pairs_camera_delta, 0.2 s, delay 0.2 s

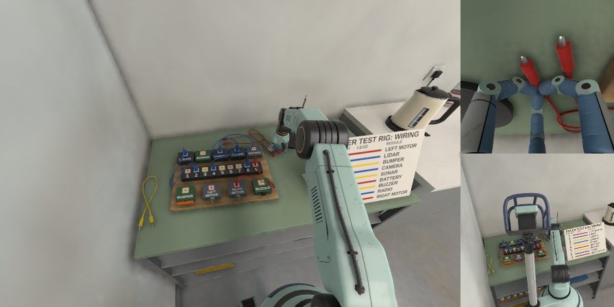R 251 -29 990, -2 52 85, -91 -37 21, 2, tips 0 -8 134, 9 6 133, -7 4 135. Base. Camera 1554, 0 -68 -73

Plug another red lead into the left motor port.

position x=+1 y=-11 z=-13 rotation rx=-0.1 ry=+0.0 rz=+0.0 grip=-2 thumb thumb_x=+0 thumb_y=+5 thumb_z=-4 index index_x=-7 index_y=-4 index_z=-4 middle middle_x=+8 middle_y=-5 middle_z=-6 | base forward=+0 left=+0 turn_left=+0.0
